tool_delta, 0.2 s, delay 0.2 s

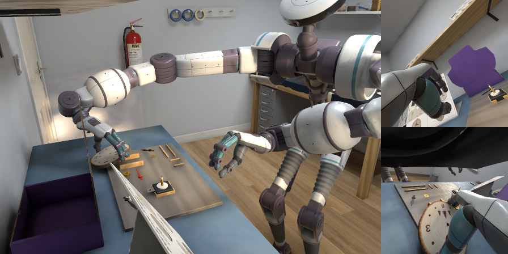R -325 510 1029, 22 98 2, 79 -16 -59, 119, tips 22 -28 144, 30 140 147, 6 141 149. L 77 425 753, -65 58 -49, 47 82 34, 31, tips 21 -32 153, 30 -83 155, 6 -84 154. Base. Camera 551, -1 37 93, 100 2 0

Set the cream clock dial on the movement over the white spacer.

R492583479505493487500t499533509i500475507m500483503 L499500500500500500501t500500500i500500500m500500501 B500500500
